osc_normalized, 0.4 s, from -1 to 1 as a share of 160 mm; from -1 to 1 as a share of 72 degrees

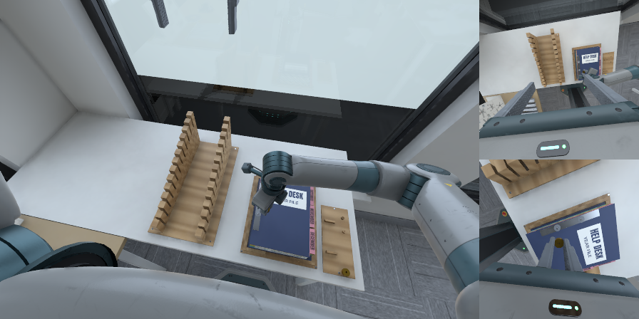R 408 -23 143, 0 -1 -100, 88 -47 0, 22. L 538 183 656, 0 0 -100, 0 -100 0, 128. Base. Head 12 54. Camera 127 16 817, 57 12 -82, 20 -98 0

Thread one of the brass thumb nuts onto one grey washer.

[0.011, 0.092, 0.004, 0.002, 0.001, 0.027, 1.00, -0.001, 0.001, 0.000, 0.000, 0.000, 0.000, -1.00, 0.000, 0.000, 0.000, 0.000, 0.000]
